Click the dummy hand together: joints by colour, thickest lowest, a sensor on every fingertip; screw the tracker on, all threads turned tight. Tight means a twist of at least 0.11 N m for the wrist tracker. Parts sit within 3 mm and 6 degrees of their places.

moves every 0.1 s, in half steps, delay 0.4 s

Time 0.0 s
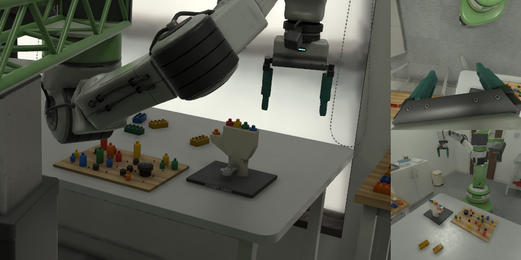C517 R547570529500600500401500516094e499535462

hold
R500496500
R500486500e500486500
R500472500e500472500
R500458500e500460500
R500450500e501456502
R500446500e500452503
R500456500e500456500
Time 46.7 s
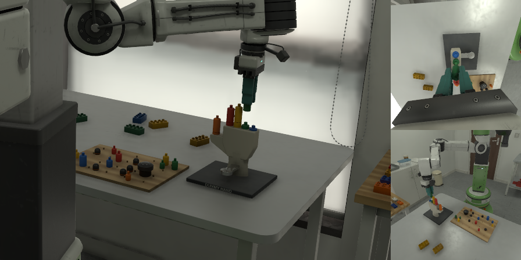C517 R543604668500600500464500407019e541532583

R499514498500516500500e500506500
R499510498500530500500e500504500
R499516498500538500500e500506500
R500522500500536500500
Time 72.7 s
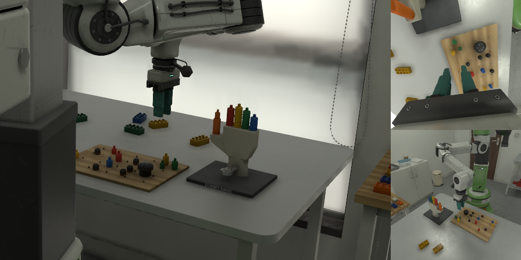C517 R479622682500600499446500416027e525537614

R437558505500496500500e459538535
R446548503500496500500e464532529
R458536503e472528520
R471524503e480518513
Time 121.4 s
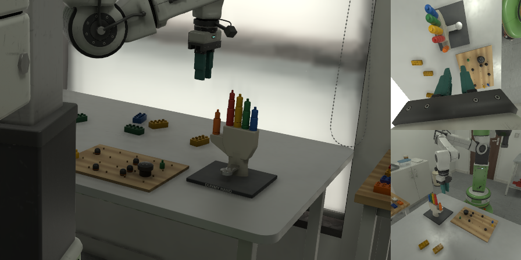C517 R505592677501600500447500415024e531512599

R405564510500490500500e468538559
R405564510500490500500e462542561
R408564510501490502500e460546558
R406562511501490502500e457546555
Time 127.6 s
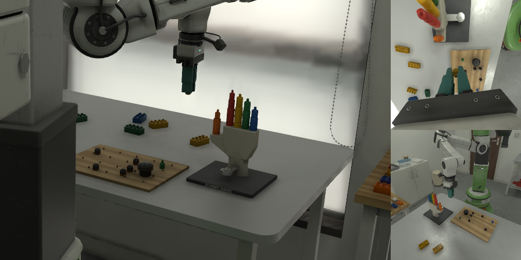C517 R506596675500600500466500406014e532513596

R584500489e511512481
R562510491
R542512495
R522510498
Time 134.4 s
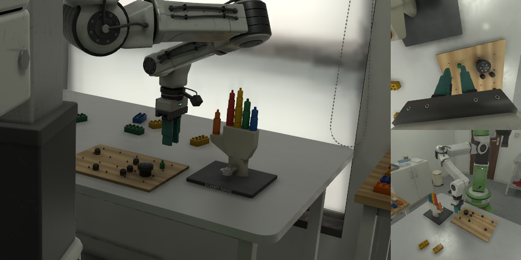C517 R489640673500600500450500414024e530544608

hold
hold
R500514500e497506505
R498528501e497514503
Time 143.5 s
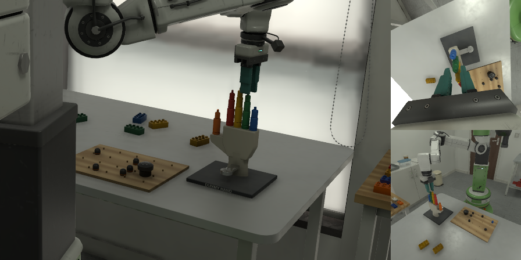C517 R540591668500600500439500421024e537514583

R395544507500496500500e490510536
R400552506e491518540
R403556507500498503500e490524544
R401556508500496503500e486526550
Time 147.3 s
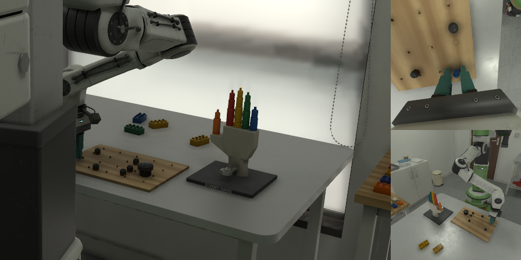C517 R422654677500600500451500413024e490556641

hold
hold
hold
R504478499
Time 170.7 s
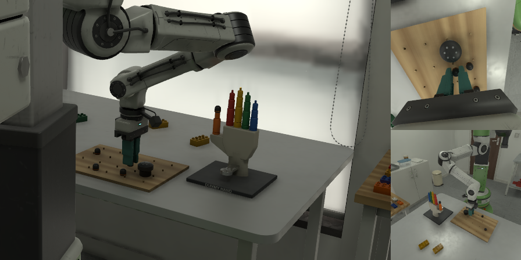C517 R465646664500600501451501413017e524546616

R574422499e524428450
R578428501500496500500e521434447
R582430500500496500500
R585432501500494500500
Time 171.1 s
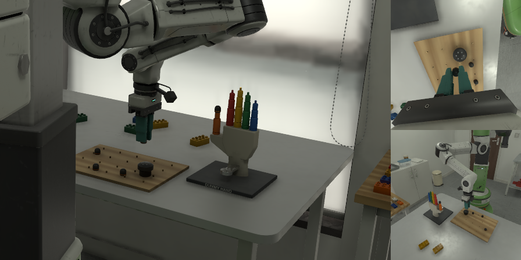C517 R476628664500600500453500412017e529531608

R585432501
R585434501500496500500e508458455
R585434501500496500500
R585434501499496498500
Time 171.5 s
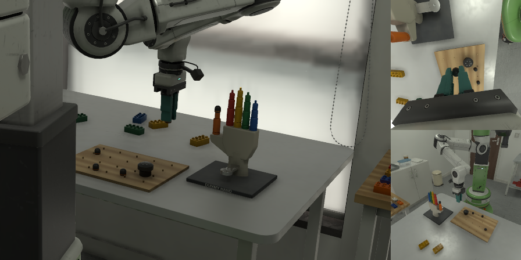C517 R493613664500600500456500410017e534519596

R585434501499496498500e514502460
R587434502500496500500e514508463
R591442501500496500500e509500470
R594458502e503496482
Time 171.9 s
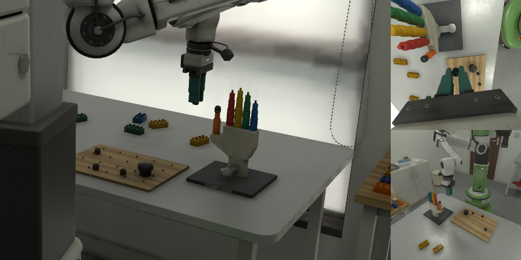C517 R511599664500600500459500409017e535512587

R595478500500496500500e504504489
R587502499
R571520499
R550528501500498497500
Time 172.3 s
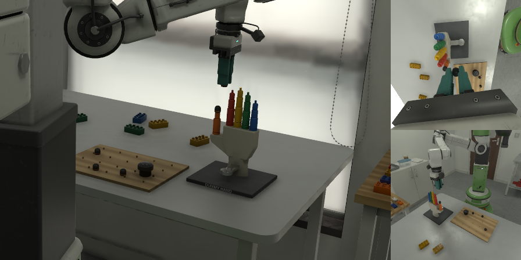C517 R530587665500600500461500408017e538512580

R534524501
R516514500
hold
R500500500
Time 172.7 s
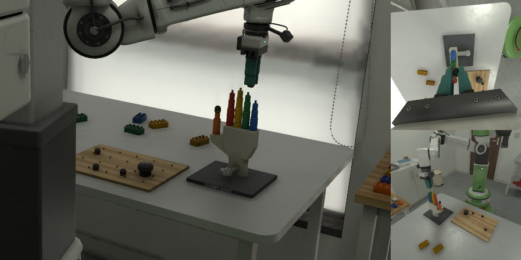C517 R545590665499600500463500407017e539517580

hold
hold
R500508500
R500518500498500501500
R500524500
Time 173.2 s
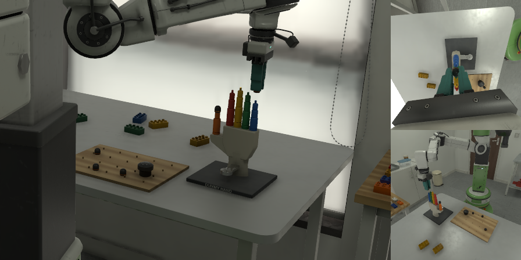C517 R547592665500600500464500407017e539519580

R498522501e499504506
R499516498e500502500
R499510498502502499500
R502508499500516500500
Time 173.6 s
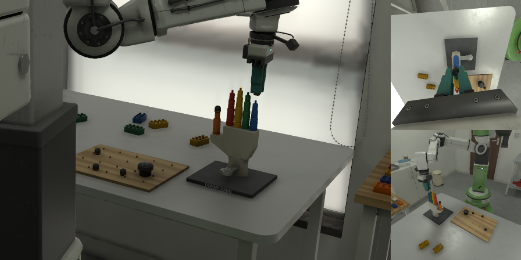C517 R547595665499600500464499407017e540521581

R500506500500530500500
R500504500500536500500
R500502500500534500500e497490500
R500500500500522500500
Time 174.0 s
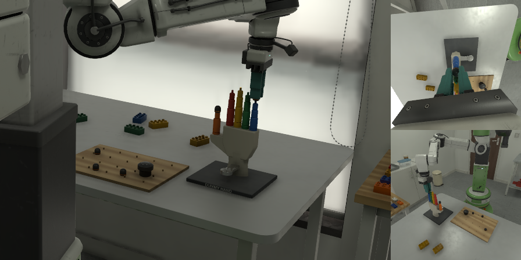C517 R547598665500600500460500409017e540521581

R500500500500510500500
hold
hold
hold
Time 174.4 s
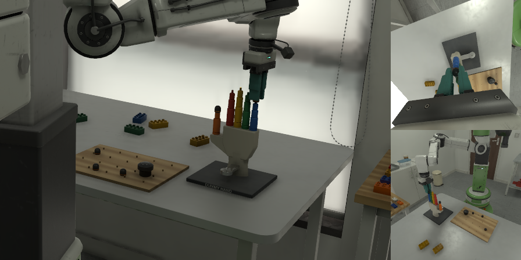C517 R547599665500600500440500420017e539520581

R500502500
R500506500
R499510498
R499512498
R499520498
R499528498
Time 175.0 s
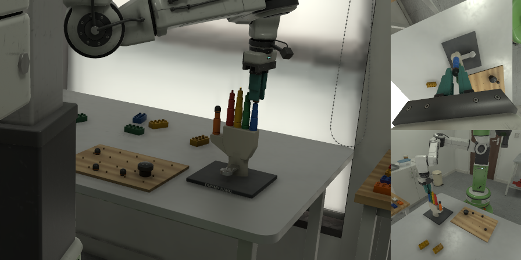C517 R547599665500600500439500421017e540521581

R499528498
hold
hold
hold
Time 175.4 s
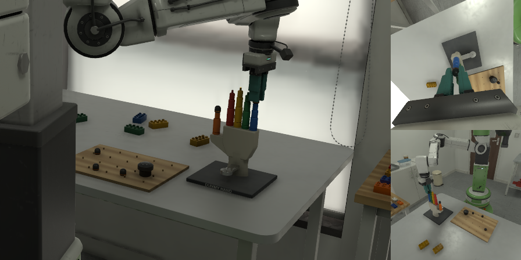C517 R547600665500600500439500420017e540522581

R499508498
R499496498
R499494498
hold
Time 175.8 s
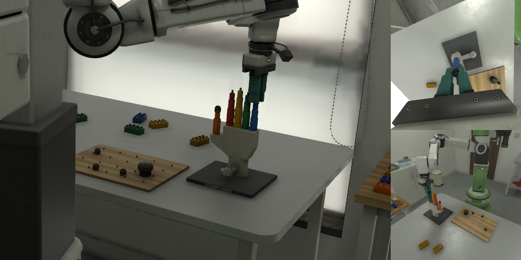C517 R547601665500600501439500420017e540522582

hold
R500494500500500500510
hold
hold
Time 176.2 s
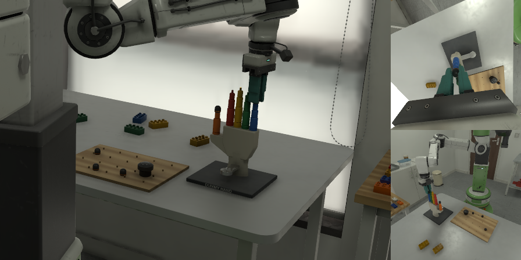C517 R547600665500600500439500420017e540522581

hold
hold
hold
R499490498
R499472498
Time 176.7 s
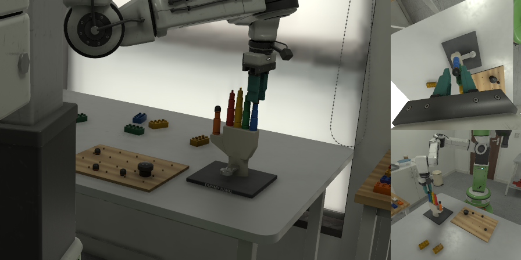C517 R547600665500600500439500420027e540522581

R485454497500502500500e493466495
R459448497500508500500
R431460494500514500500
R408488492500518500500e492470496
R399514489500518500500e493480503
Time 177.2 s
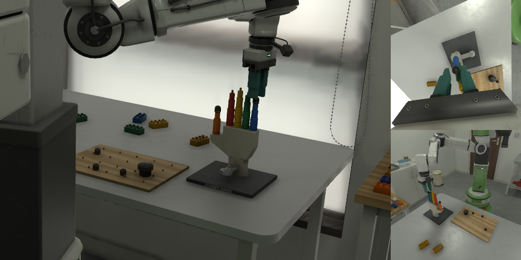C517 R546595665500600500439500421027e539518581

R397528490498518501500e494490512
R399536489498518501500e495500519
R400542491500518500500e494504525
R402546489501518502500e494512531
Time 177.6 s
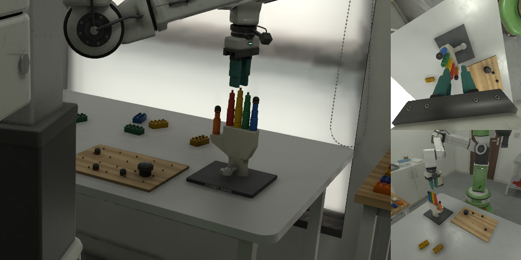C517 R529591663500600500430500428027e537512580

R403546491501518502500e492514538
R406548491500518500500e490518544
R407554490500518500500e491526546
R411560492501518502500e489536550
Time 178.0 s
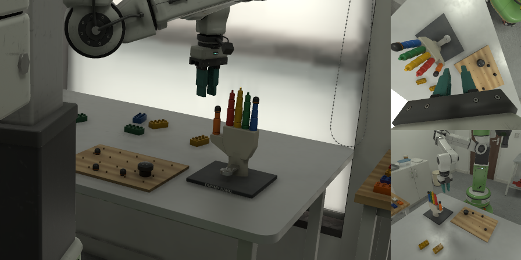C517 R508600661500600500421500438027e536512585

R417566492501518502500
R423572493500518500500
R427578492500518500500
R431582494500518500500
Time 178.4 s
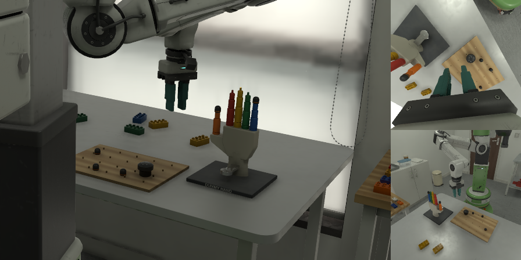C517 R489611659500600500414500449027e534517595

R435582493501518502500e478576546
R441576494501516502500e477566542
R448564493500514500500e476564534
R459550497500512500500e479552528
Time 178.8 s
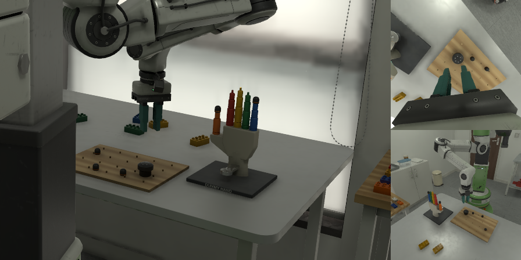C517 R473627658500600500408500461027e531531606

R469540497500508500500
R480524498500504500500
hold
R498502501501502502500
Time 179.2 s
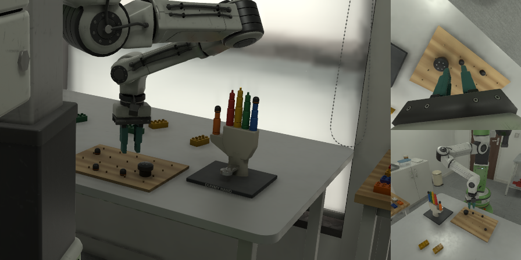C517 R462641657500600500404500471027e526544614

hold
R500498500500500500500
R500500500
R500516497
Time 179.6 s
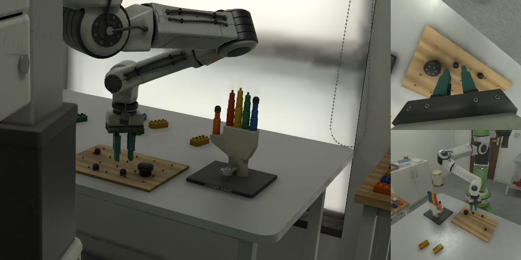C517 R459645657500600500404500473027e524548615

R500532497
R500540497
R500538500
R500530500
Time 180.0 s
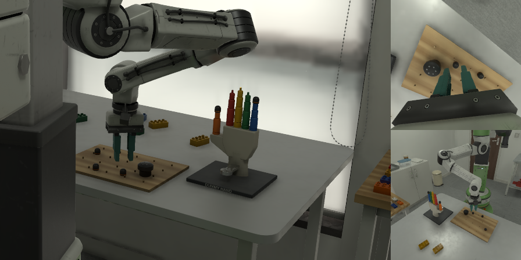C517 R459646656500600500404500473027e524549615

R500520500
R500510500
hold
R500500500
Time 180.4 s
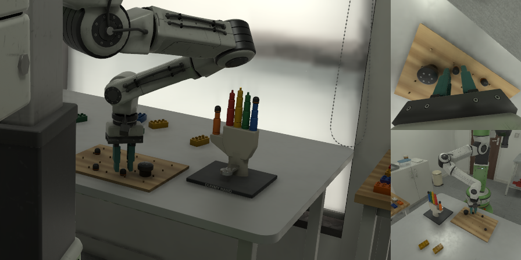C517 R459654656500600500404500473027e523555615

R500500500500500500473
hold
hold
hold
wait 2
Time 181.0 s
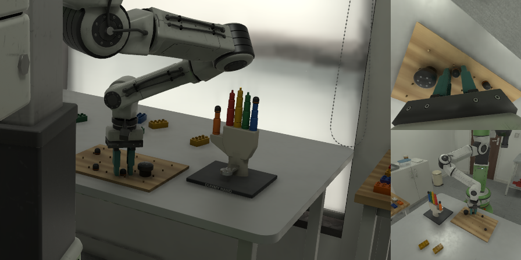C517 R459655656500600500404500473027e523556615

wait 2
R502476499e503474503
R506452501500496500500e505454503
R521430504500488500500e515434493
R538418503497480500500e522426480
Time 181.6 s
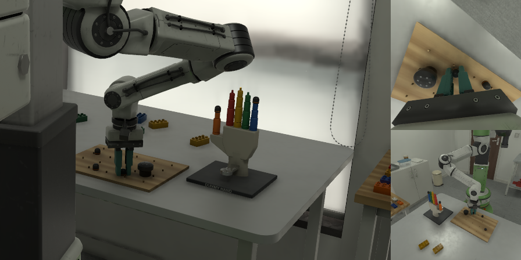C517 R459655656500600500404500473017e523556615

R557410508500476500500
R572414509500472500500
R580420510500472500500e522414454
R584422512499472498500
